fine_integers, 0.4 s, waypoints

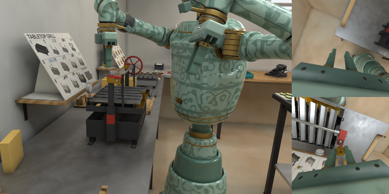R 517 36 359, 0 0 -100, 0 100 0, 27. L 400 432 391, 37 0 -93, -32 -94 -13, 28. Base. Camera 769 944 484, -41 -87 -27, -91 41 3
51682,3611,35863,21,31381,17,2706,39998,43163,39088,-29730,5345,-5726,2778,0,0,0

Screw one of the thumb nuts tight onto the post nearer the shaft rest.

51770,3949,35811,-33,31331,73,0,40017,43101,39109,-29731,5350,-5730,2778,17,2,0
